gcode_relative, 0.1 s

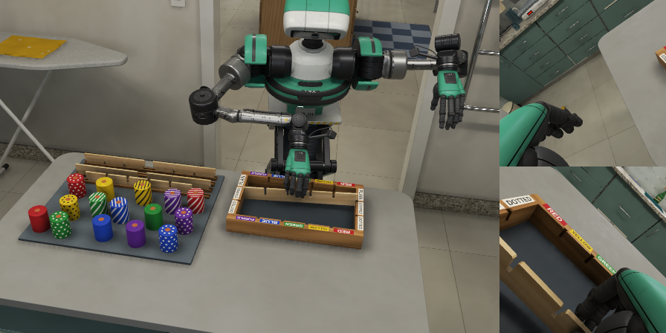R 543 -51 61, 12 -3 -99, 99 -2 12, 1, tips 16 38 124, 21 55 125, 4 54 125, -12 51 121, -28 51 109. L 443 363 293, 0 0 -100, -100 0 0, 96, tips 15 12 123, 21 -106 124, 4 -106 125, -13 -107 122, -28 -104 102. Base. Camera 1906 -221 1057, -83 0 -55, -1 100 2

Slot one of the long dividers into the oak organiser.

T1 G91 G1 X-0.4 Y-0.3 Z-0.9 A-0.3 B0.3 C0.0 S0.0
